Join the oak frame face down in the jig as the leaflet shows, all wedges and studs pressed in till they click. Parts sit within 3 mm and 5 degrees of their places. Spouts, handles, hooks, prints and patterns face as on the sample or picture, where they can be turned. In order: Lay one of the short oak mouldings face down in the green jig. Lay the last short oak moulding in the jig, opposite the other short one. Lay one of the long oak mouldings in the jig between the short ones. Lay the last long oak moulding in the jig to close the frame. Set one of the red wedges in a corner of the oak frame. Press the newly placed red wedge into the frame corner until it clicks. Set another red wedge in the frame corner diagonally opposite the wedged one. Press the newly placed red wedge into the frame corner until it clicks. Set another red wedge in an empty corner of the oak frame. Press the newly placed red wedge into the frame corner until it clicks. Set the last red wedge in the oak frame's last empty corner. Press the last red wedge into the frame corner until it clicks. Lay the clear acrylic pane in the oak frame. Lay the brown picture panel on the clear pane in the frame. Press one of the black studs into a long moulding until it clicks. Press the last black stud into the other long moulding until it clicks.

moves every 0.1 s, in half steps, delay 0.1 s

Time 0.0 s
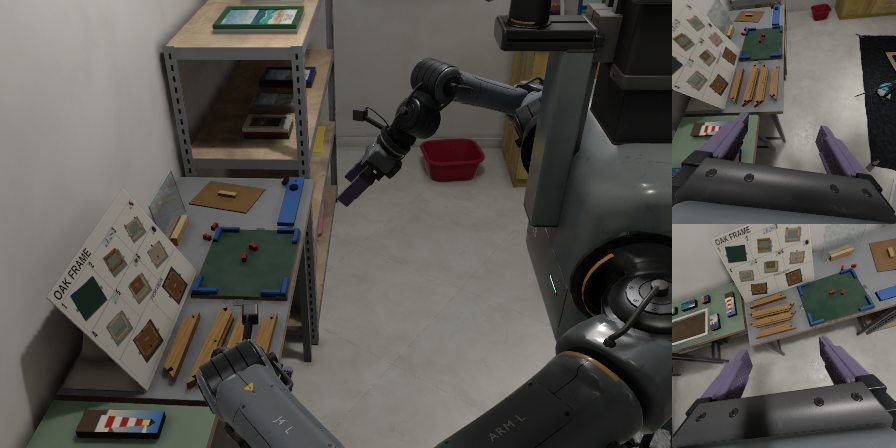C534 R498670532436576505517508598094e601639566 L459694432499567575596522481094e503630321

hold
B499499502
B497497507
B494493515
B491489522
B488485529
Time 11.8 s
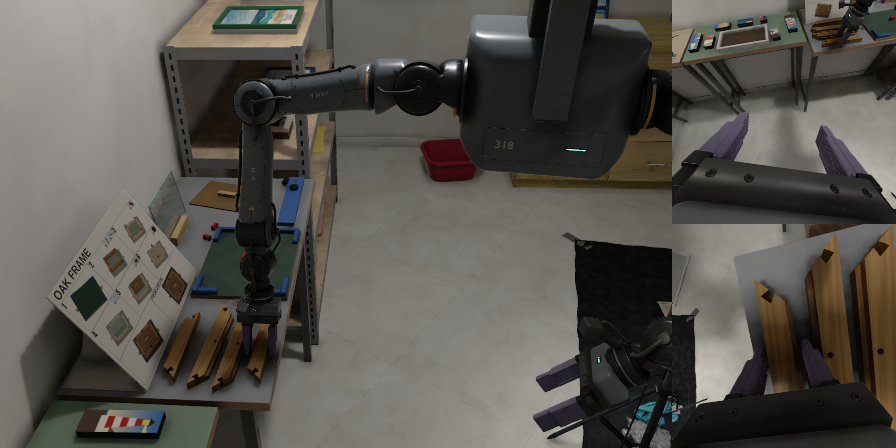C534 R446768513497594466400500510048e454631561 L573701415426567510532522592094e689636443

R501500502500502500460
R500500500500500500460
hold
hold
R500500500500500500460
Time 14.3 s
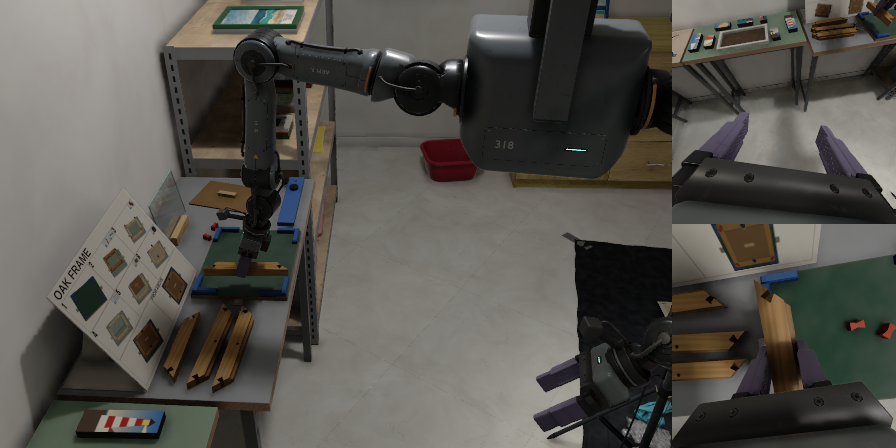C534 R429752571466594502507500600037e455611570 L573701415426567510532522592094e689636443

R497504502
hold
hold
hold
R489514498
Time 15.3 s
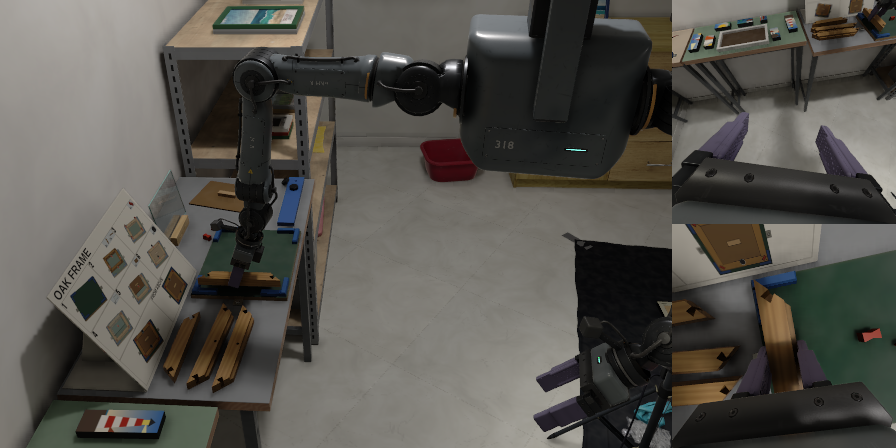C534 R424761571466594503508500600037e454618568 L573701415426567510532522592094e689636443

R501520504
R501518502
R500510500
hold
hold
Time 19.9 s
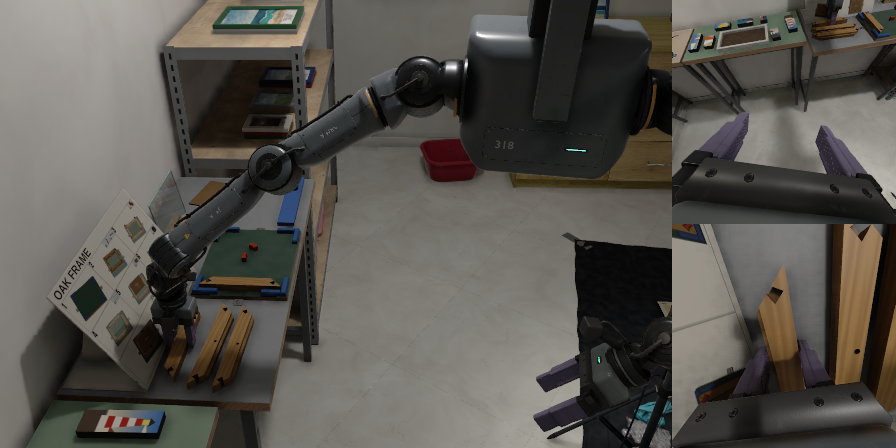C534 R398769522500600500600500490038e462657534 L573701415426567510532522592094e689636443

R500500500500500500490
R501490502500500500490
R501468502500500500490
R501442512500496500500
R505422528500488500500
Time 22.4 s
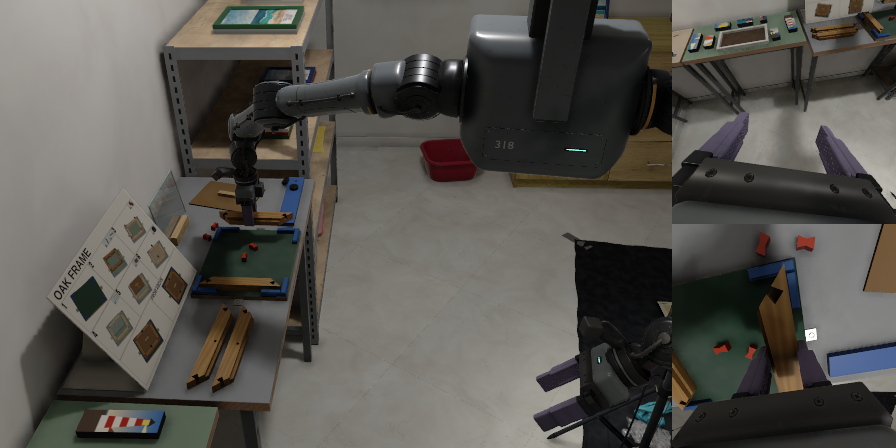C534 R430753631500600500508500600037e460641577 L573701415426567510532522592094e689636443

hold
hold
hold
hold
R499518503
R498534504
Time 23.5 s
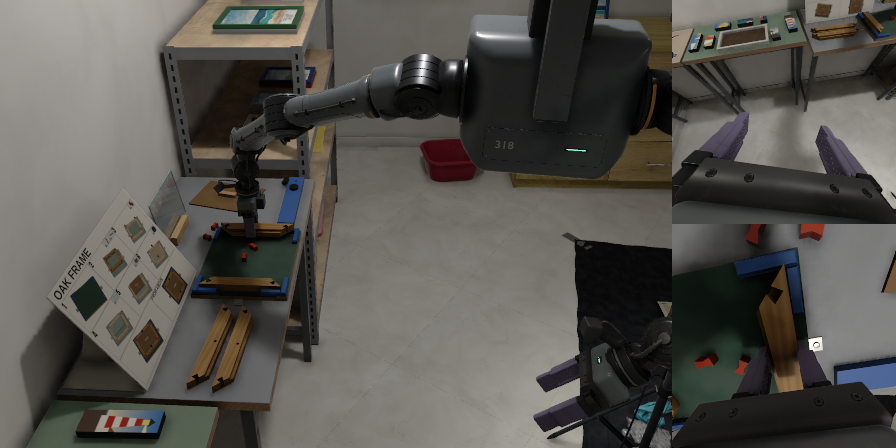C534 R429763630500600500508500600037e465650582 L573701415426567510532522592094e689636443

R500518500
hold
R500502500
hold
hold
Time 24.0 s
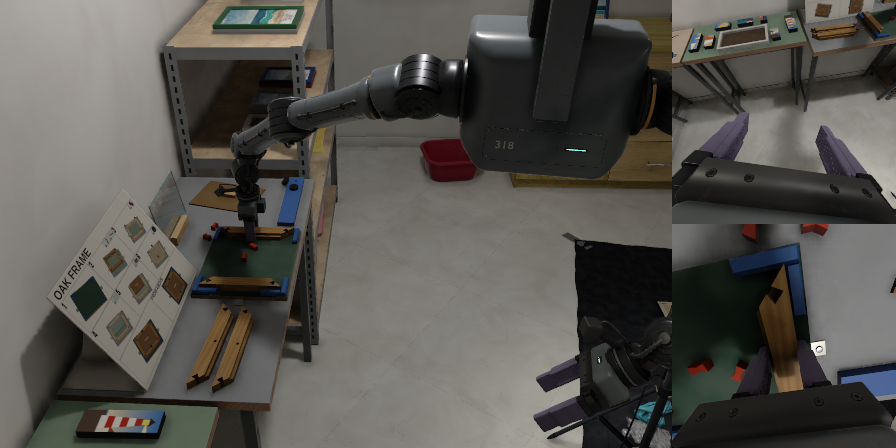C534 R429766630500600500508500600037e467652583 L573701415426567510532522592094e689636443

R500500500499500498511
hold
hold
hold
hold
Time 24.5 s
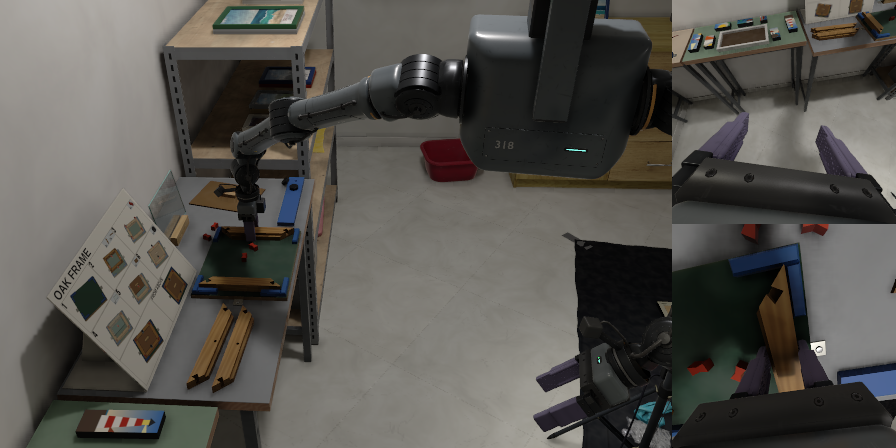C534 R429766630500600500508500600047e467652584 L573701415426567510532522592094e689636443

hold
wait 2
R500480500
R499456496
R494434480501492504500
R497430456499482506500
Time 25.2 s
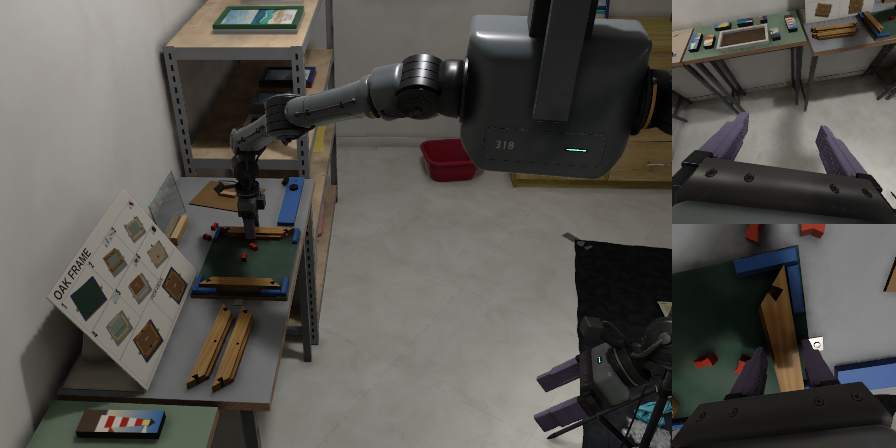C534 R429761630500600500508500600048e464648581 L573701415426567510532522592094e689636443

R500454418500468507500
R503486387499454510500
R508502369498448508500
R505502369497448509500
R502500371495448511500
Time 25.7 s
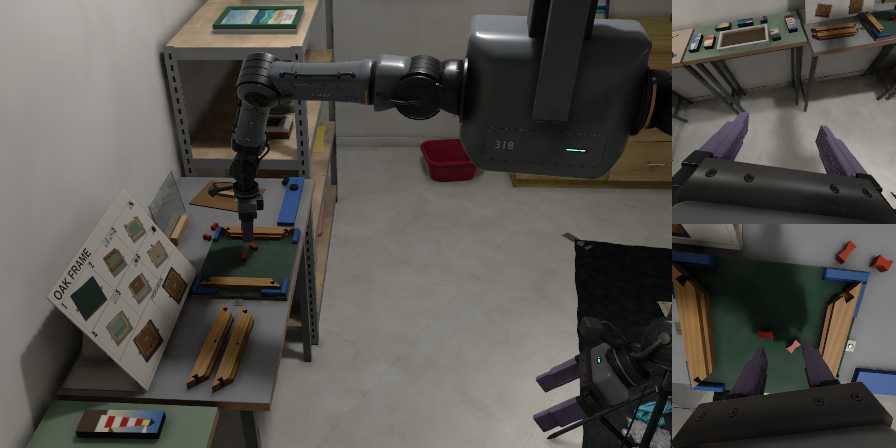C534 R429751606492600498475500597048e454620569 L573701415426567510532522592094e689636443

R502500371495448511500
R503500368494448509500
R503500368493448507500
R503502368491448508500
R504500370491448508500
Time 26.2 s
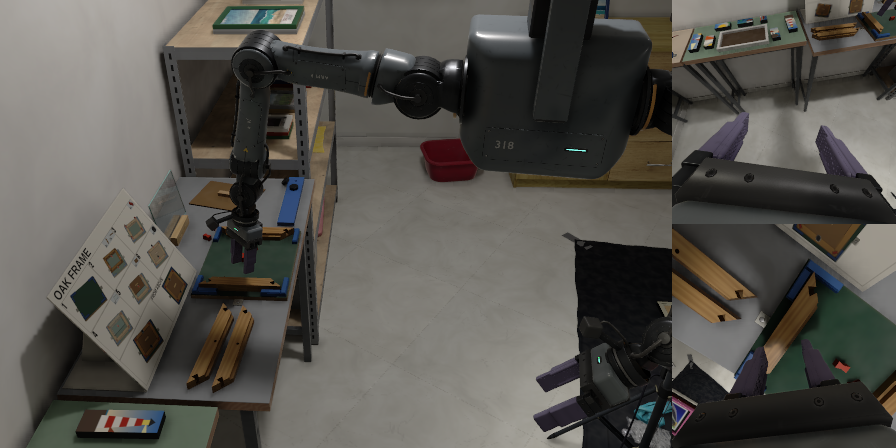C534 R430751570486598487432500573048e455610567 L573701415426567510532522592094e689636443

R504500370490448507500
R504500370489448505500
R507502370488448503500
R505508376489452502500
R505532403492466503500
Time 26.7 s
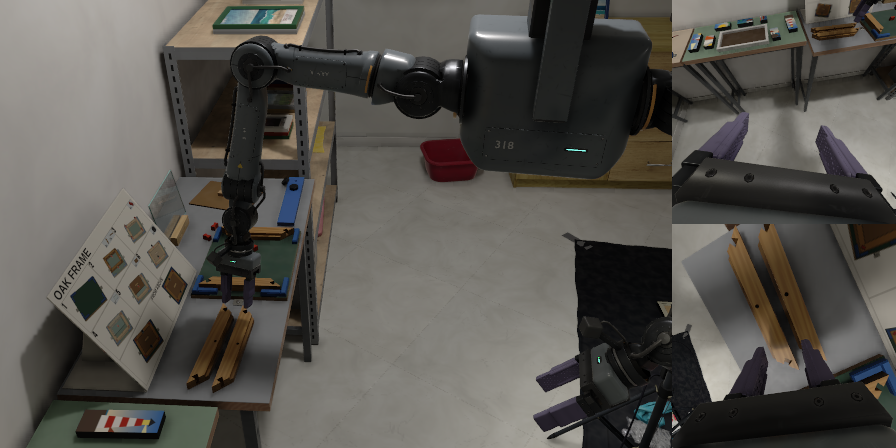C534 R431752531492595470404500527048e454614564 L573701415426567510532522592094e689636443

R502556436494480502500
R503564464497490499500
R498554479
R497538488
R499524491
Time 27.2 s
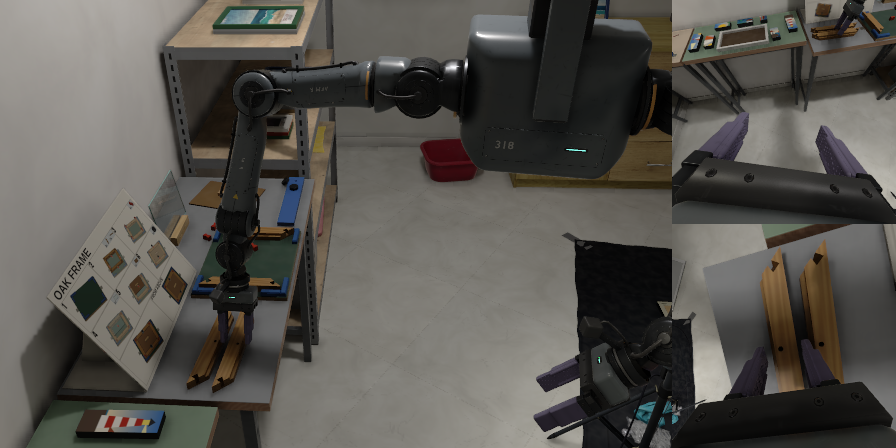C534 R432765517496594466401501513048e454630562 L573701415426567510532522592094e689636443

R499512496
hold
hold
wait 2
R500500500500500500460
R500500500500500500460
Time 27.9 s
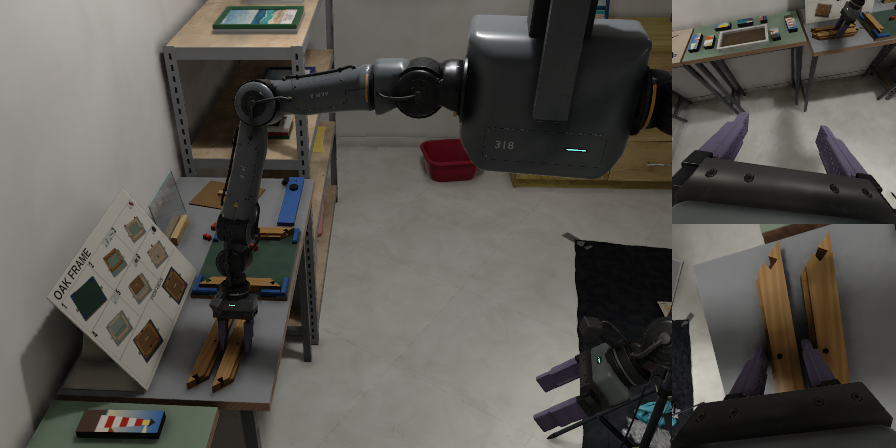C534 R431768516496594466401500513048e454632562 L573701415426567510532522592094e689636443

R500500500500500500460
hold
hold
R500500500500500500463
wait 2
R500488500
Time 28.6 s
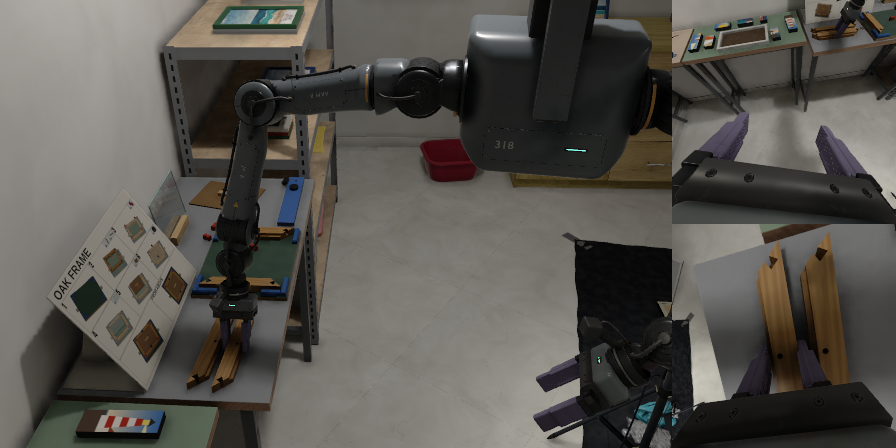C534 R431768516496594466401500513037e454632562 L573701415426567510532522592094e689636443

R500468500
R499444506500506500500
R500424514500516500500
R503432527500530500500
R508464540500548500500
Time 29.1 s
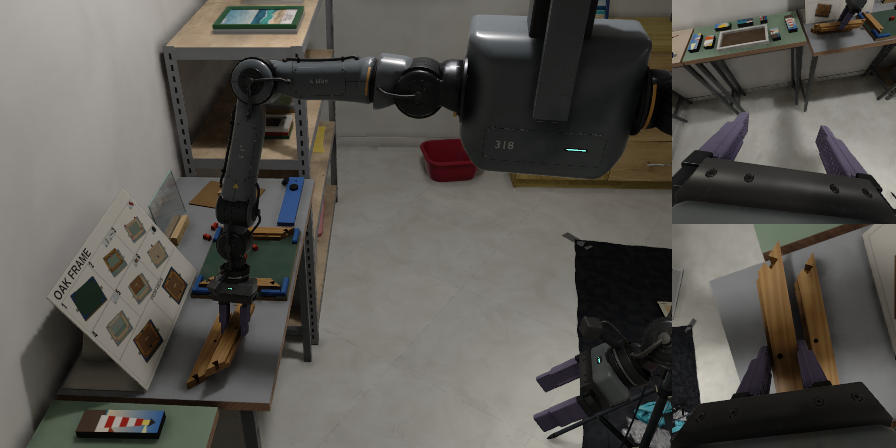C534 R431754518492594466402500522037e453620563 L573701415426567510532522592094e689636443

R512492550500558500500
R510500554500560500500
R509498552500560500500
R509496552500560500500
R510498554500560500500
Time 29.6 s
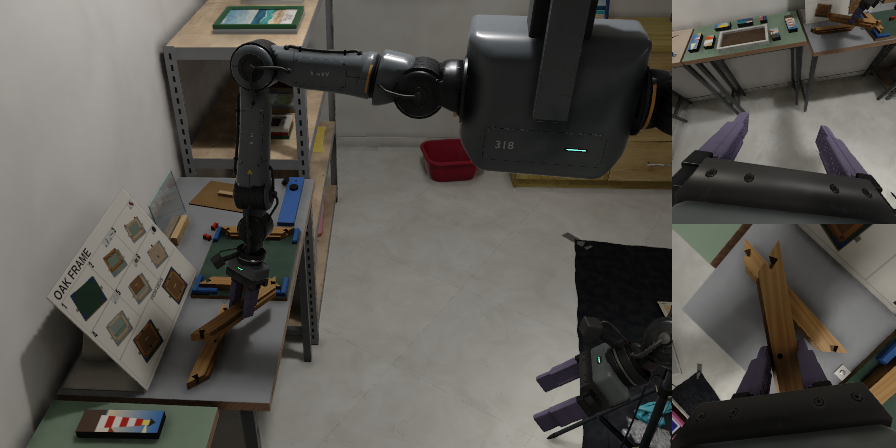C534 R434752532476594475428500570037e454612565 L573701415426567510532522592094e689636443

R511500555500560500500
R511498555500560500500
R512498554500562500500
R512498554500562500500
R512498554500560500500
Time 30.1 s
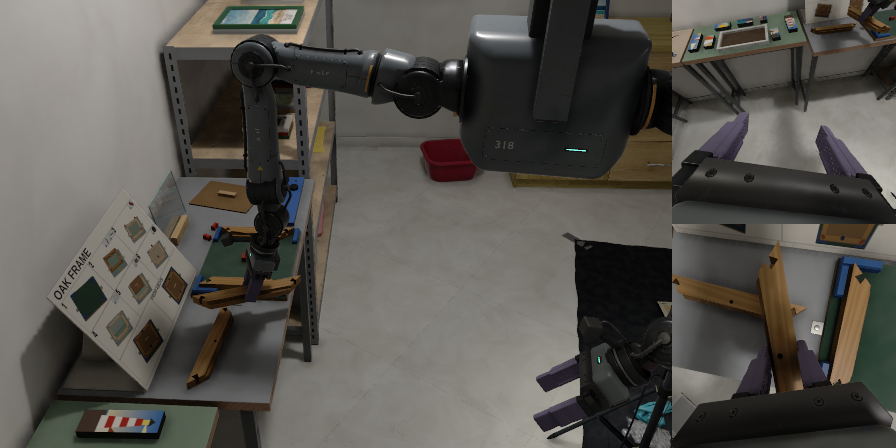C534 R437751547466594492479500598037e454610565 L573701415426567510532522592094e689636443

R511498555500560500500
R514498556502560499500
R515498555502560499500
R515498555500562500500
R515498555500562500500
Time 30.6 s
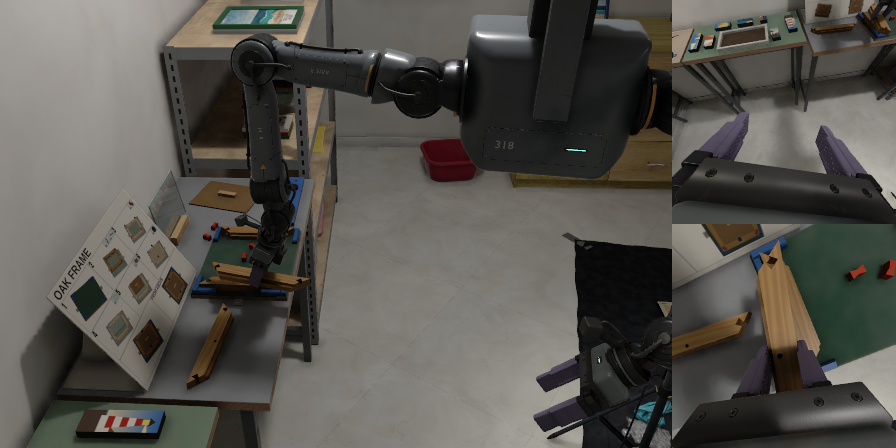C534 R442751564469594514541500591037e454610566 L573701415426567510532522592094e689636443

R515498555500560500500
R517498554500560500500
R520498554500560500500
R519498553500560500500
R517498554500562500500
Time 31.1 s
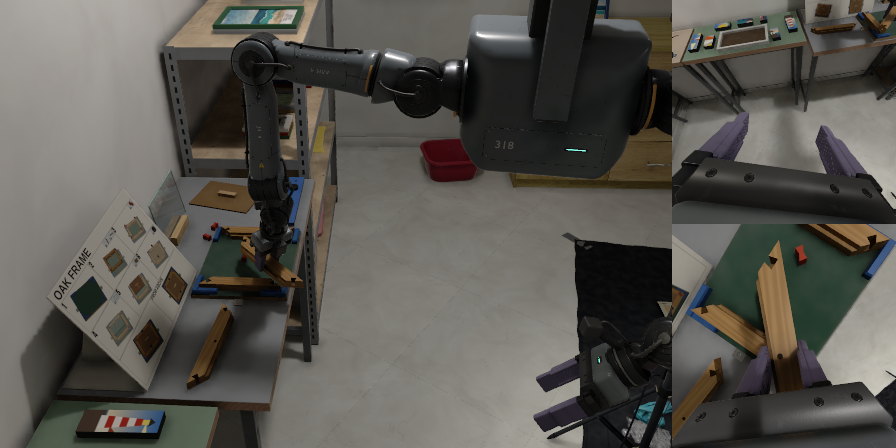C534 R446751577480594527581500559037e454609566 L573701415426567510532522592094e689636443

R519498553502562499500
R519498550502560499500
R518498548500556500500
R516498542500550500500
R511504534500536500500
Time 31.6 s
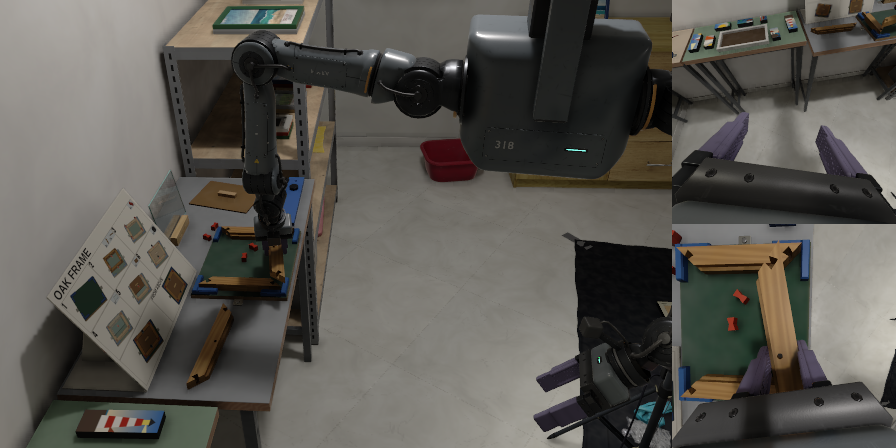C534 R451750591498594534600500507037e455609567 L573701415426567510532522592094e689636443

R507514522500520500500
R503516512500508500500
hold
hold
R499500498500500500500
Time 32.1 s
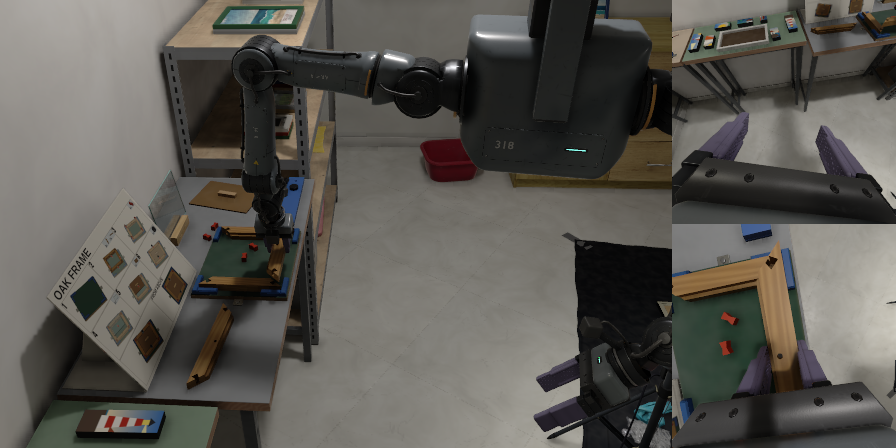C534 R452753596503594534600500493037e454612567 L573701415426567510532522592094e689636443

hold
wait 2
R503514512
R507528522
R507532522
R502530513
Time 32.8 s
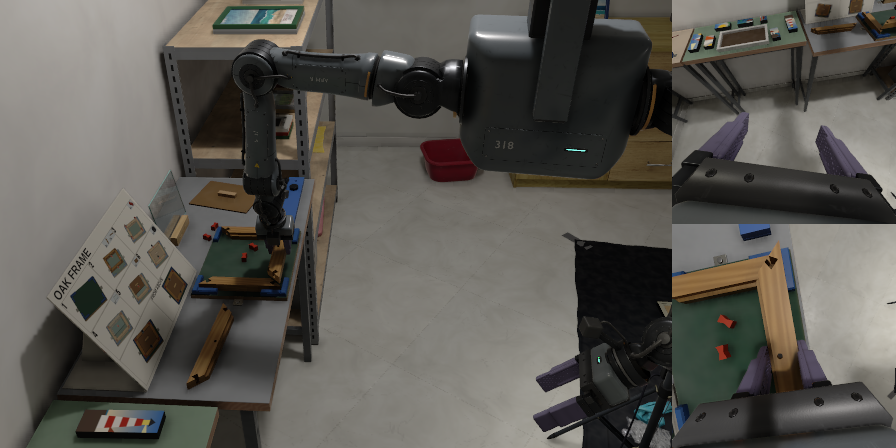C534 R453756598503594534600500492037e454615567 L573701415426567510532522592094e689636443

R497526507
R497520502
R496518501
R497518499
hold
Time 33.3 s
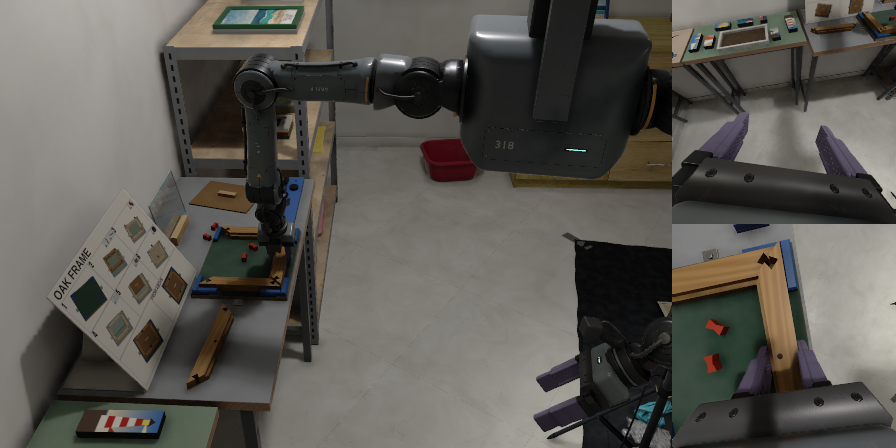C534 R453764600503594534600500492037e454624566 L573701415426567510532522592094e689636443

R500502500
hold
R500500500
R500500500500500500511
hold
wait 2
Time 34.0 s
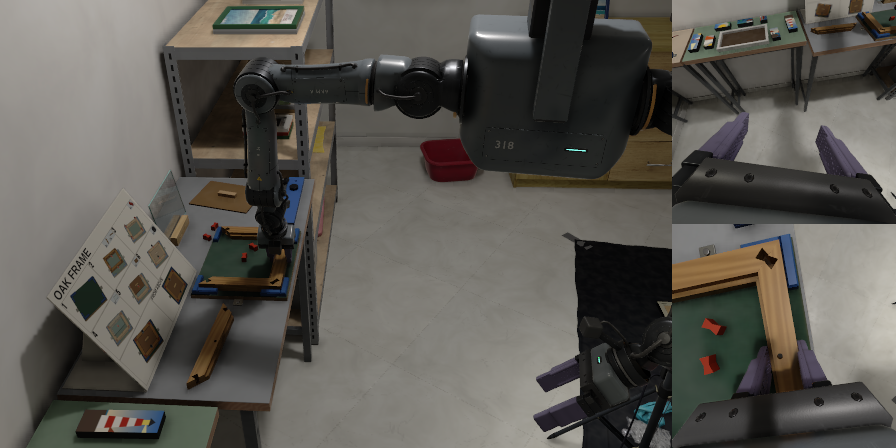C534 R453765600503594534600500493041e454624566 L573701415426567510532522592094e689636443

hold
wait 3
R500480500
R499456496
R489436481496502501500
R480432456488502501500
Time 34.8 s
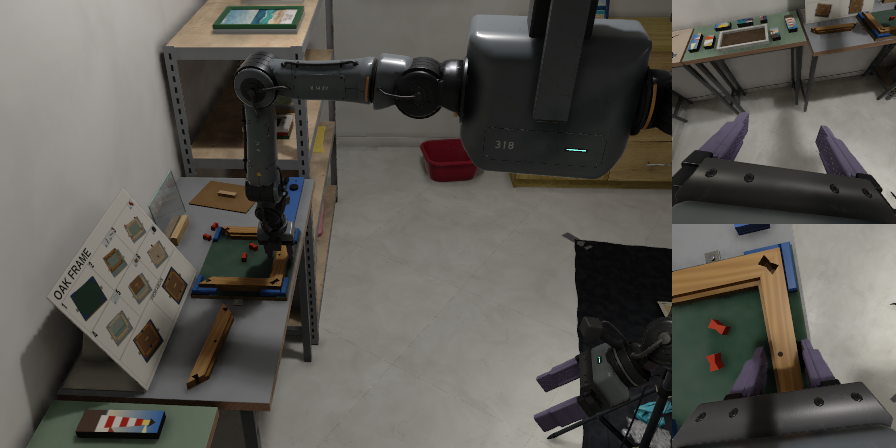C534 R452758599503594534600500492048e454615567 L573701415426567510532522592094e689636443

R465456423479502502500
R453488392471504503500e506474508
R449504378468504502500e504492509
R443504377468504502500e502502506
R443502377469504504500
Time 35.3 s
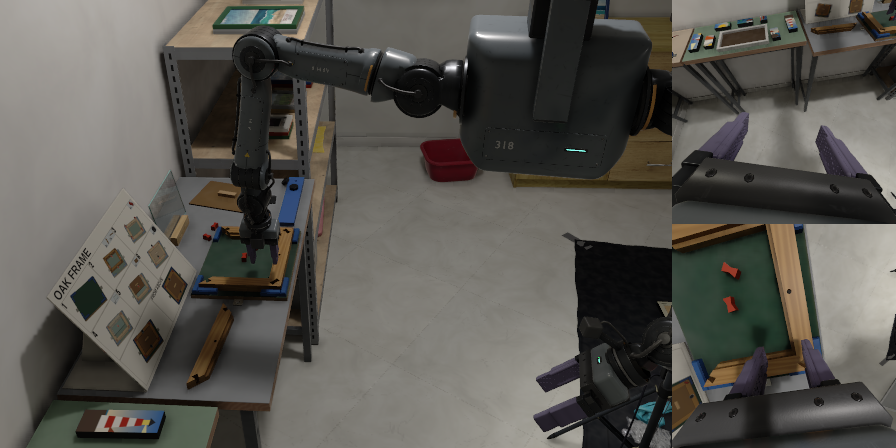C534 R441751573501599511599500489048e455607568 L573701415426567510532522592094e689636443

R445502375467504505500
R445502375466504503500
R444502378467504505500
R444502378467504505500
R449508385470504506500
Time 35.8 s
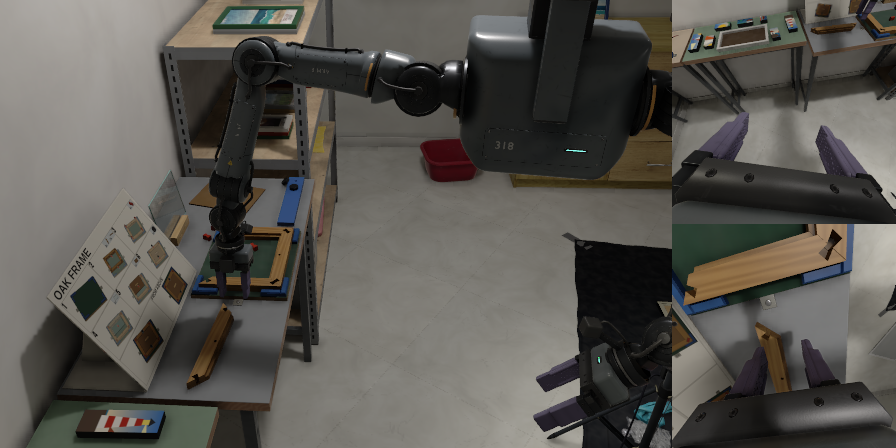C534 R427751542498599483599500486048e455612568 L573701415426567510532522592094e689636443

R460532409478502503500
R477556441487502502500
R490562463
R497556481
R497540488
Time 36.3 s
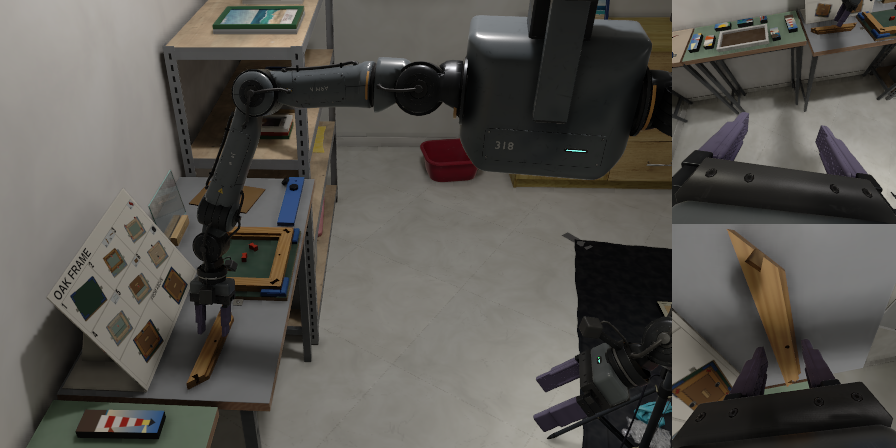C534 R418761521495594466599499484048e453628562 L573701415426567510532522592094e689636443

R498526494
R501512497
hold
R500500500
hold
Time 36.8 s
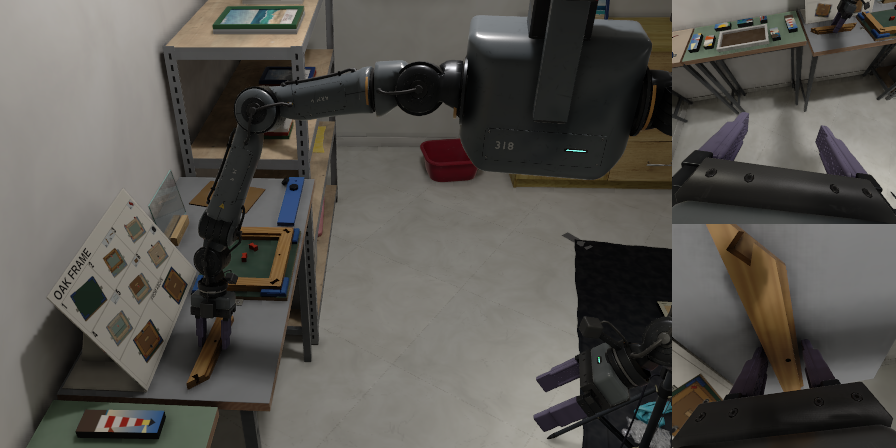C534 R418768519495594467599500484048e454635560 L573701415426567510532522592094e689636443

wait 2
R500500500500500500460
R500500500500500500460
R500500500500500500460
hold
R500500500500500500460
R500500500500500500490
R500492500500500500490
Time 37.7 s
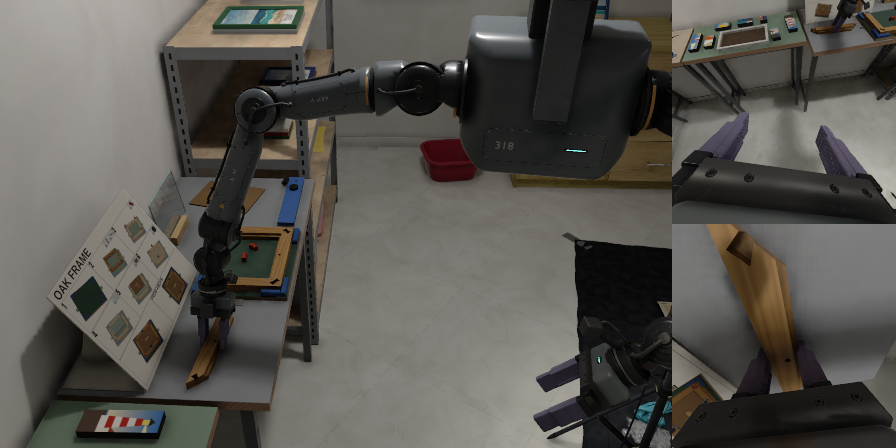C534 R418768519495594467599500484037e454635560 L573701415426567510532522592094e689636443

R500476500500500500490
R497456499
R497440499
R498440501
R500452500
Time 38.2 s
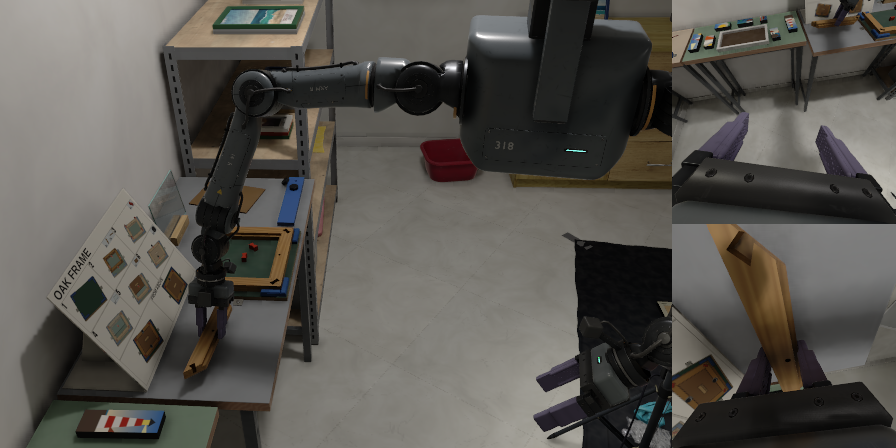C534 R418756519494594467599500483037e453624563 L573701415426567510532522592094e689636443

R500470500
R500488500
hold
hold
B497500500
B489499500
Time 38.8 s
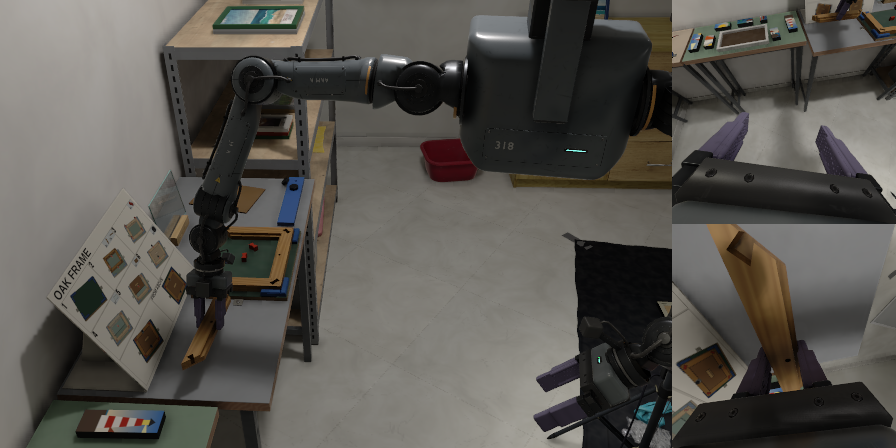C534 R418752519495594467599500484037e453621564 L573701415426567510532522592094e689636443

B478497500
B466495500
B456494500
B448493501
B441492501
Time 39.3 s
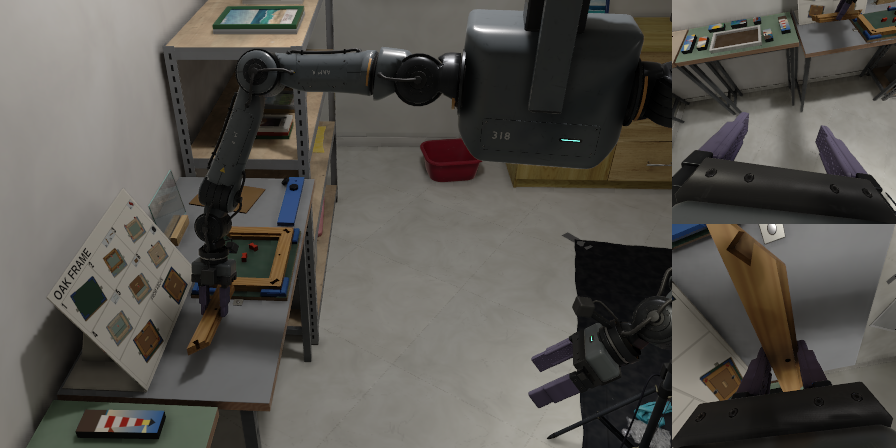C534 R419752532495594467599500484037e455621578 L574700429426567510532522592094e690636457

B437491501
B436491500
B438491500
B441492500
B446493501
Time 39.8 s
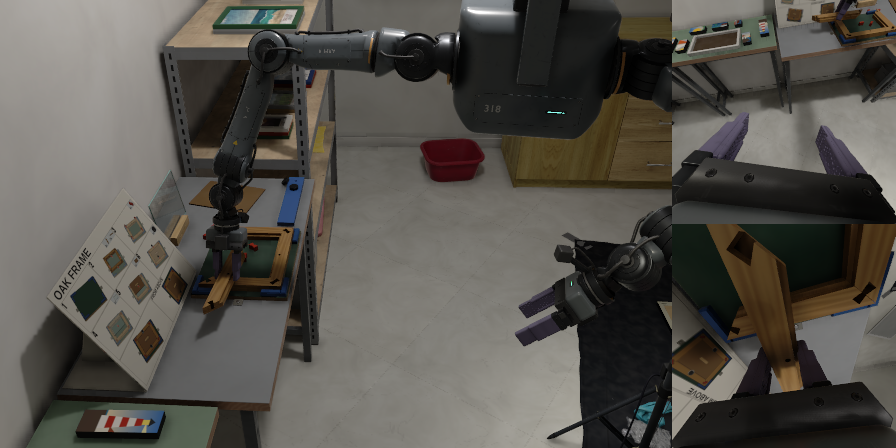C534 R422752567495594467599500484037e457621612 L577701464426567510532522592094e693636492

B453494501
B463495500
R499498496 B474496500
B485498500
hold
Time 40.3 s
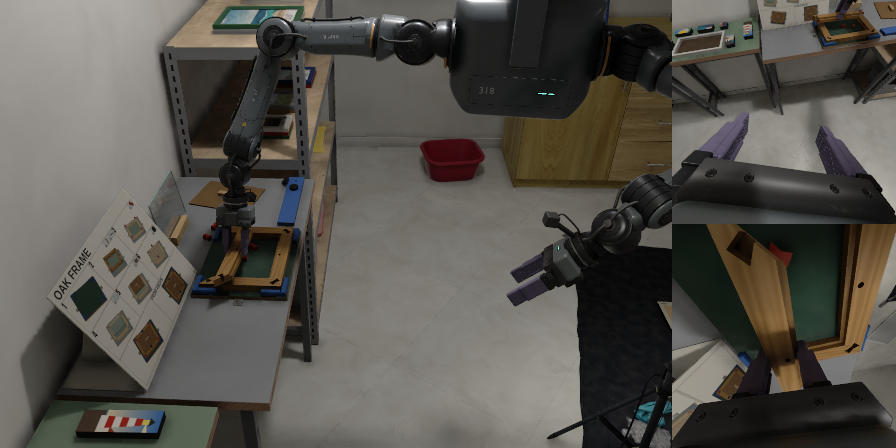C534 R424752591495594467599500484037e459621637 L579701489426567510532522592094e695636517

hold
hold
hold
hold
hold
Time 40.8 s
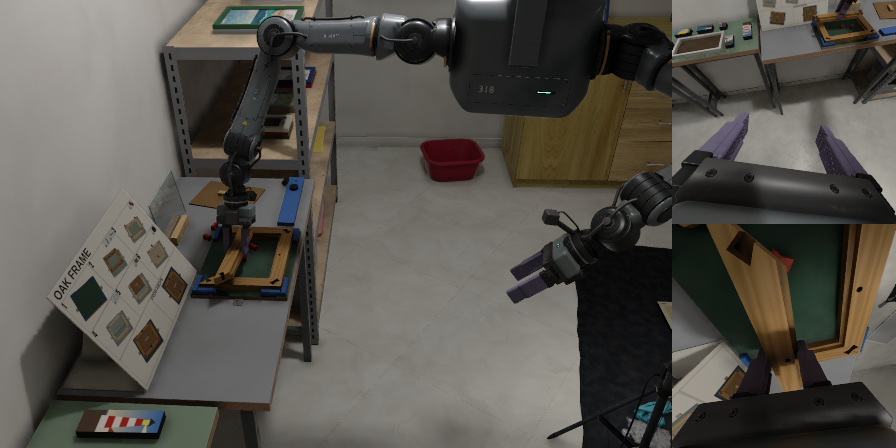C534 R424752591495594467599500484037e459621637 L579701488426567510532522592094e695636517

R487498513500498500500
R471494529500496500500
R455492547500494500500
R443492558500492500500
R446492556498492501500
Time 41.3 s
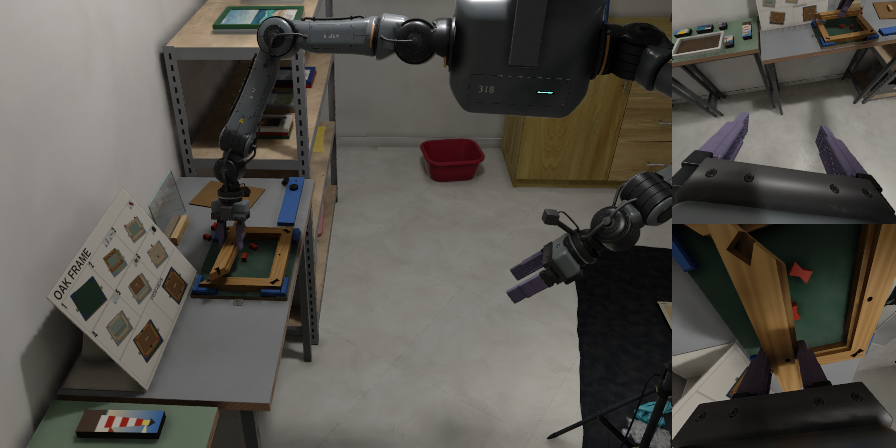C534 R418751597496594467599500487037e459621637 L579701488426567510532522592094e695636517

R455496545498494501500
R471508525500496500500
R486516507
hold
R500504500501500502500
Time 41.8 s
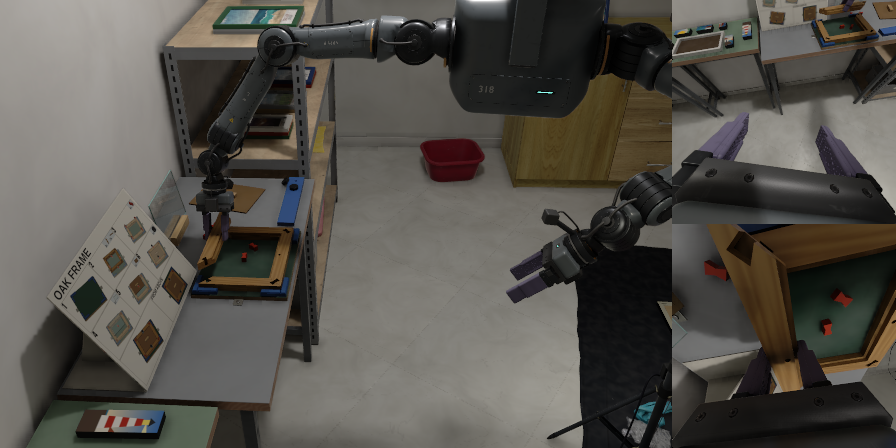C534 R408752606498594466600500492037e459626636 L579701489426567510532522592094e695636517

hold
R500498500
R500498500
hold
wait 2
R497514488
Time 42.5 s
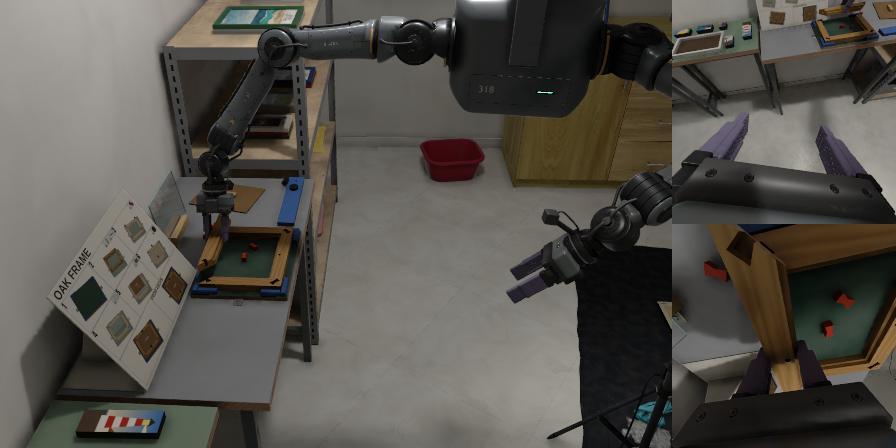C534 R408753607497594466600500492037e459626636 L579701489426567510532522592094e695636517

R493530478499498498500
R495534479
R498530487
R500524493
R503522498
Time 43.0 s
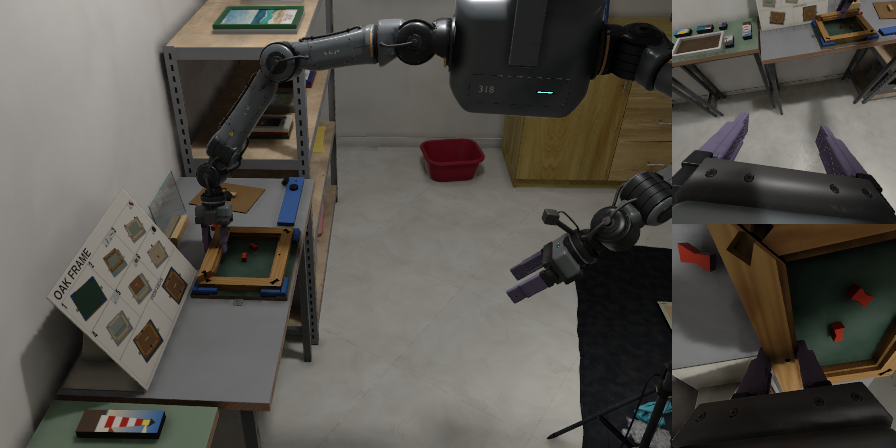C534 R407760602498594466600499493037e460635633 L579701489426567510532522592094e695636517

R503520501
R501518502
R500510500
hold
hold
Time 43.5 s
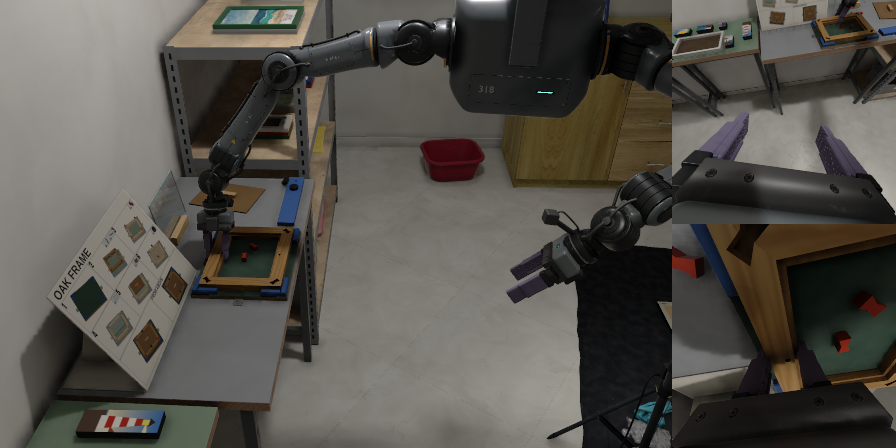C534 R407765602498594466600500493037e461640632 L579701489426567510532522592094e695636517

hold
R500500500500500500511
hold
hold
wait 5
R500480500
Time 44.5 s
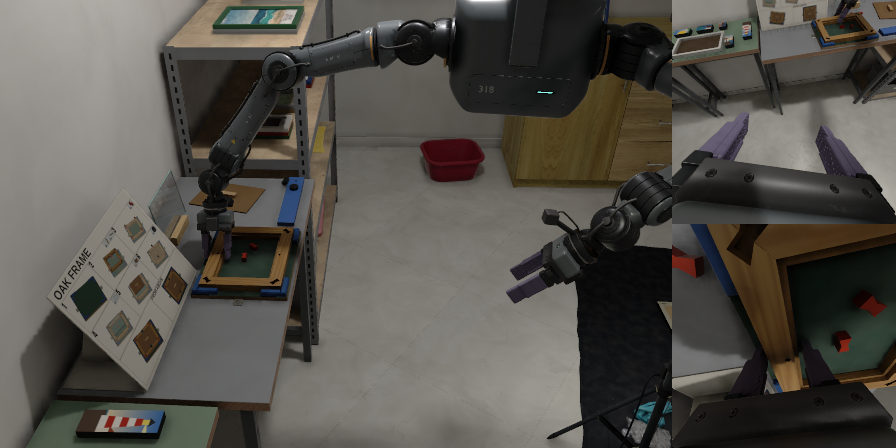C534 R407765602498594466600500493048e461640632 L579701489426567510532522592094e695636517

R500460500
R500436500503492501500
R508430502507482500492
R517452500514468500500
R527484501520454501500
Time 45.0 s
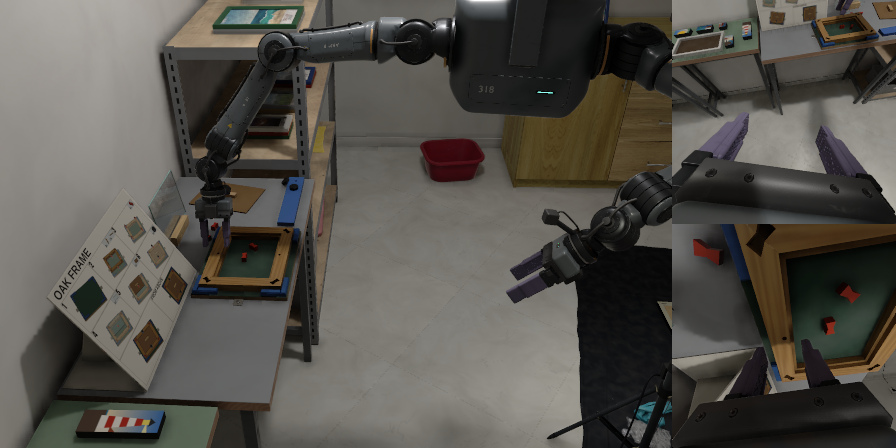C534 R408751603500595469600500502048e459625636 L579701489426567510532522592094e695636517

R532500500521446503500
R528502503521444505500
R526500502520446508500
R524500500520446508500
R524500500519446511500
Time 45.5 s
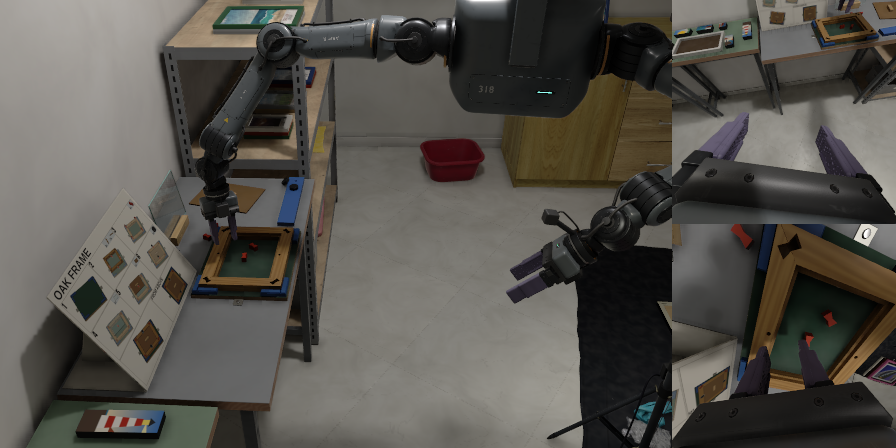C534 R415750603506599488589500546040e459624634 L579701489426567510532522592094e695636517

R523502502516446513500
R521500503516446516500
R522500500514446517500
R521500498512446518500
R521500498511446519500
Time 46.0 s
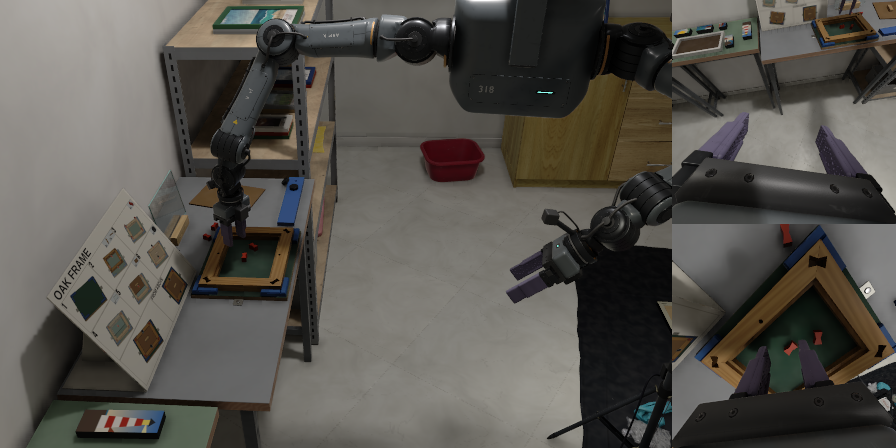C534 R422750603494600504554500584040e459622635 L579701489426567510532522592094e695636517

R519498497506446520500
R518502495503448519500
R514522495503454519500
R508542494503464515500
R501552497500480507500
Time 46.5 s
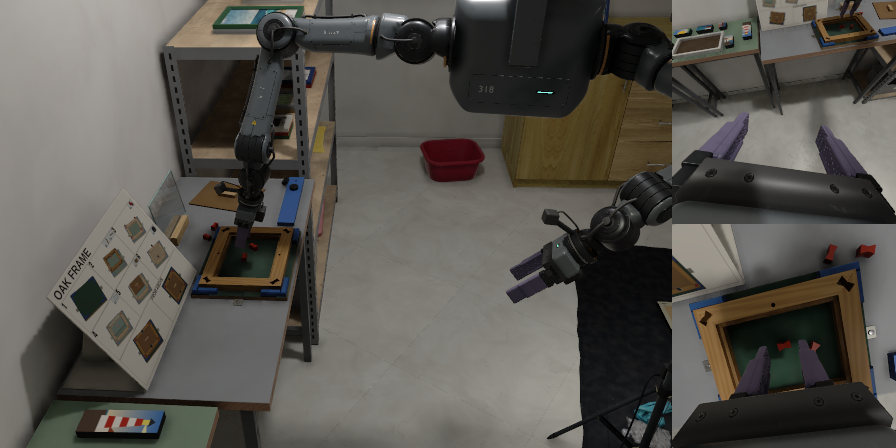C534 R427753602471596502504499600040e459622635 L579701489426567510532522592094e695636517

R492548498
R490536499
R492524498500500500500
R496512501
hold
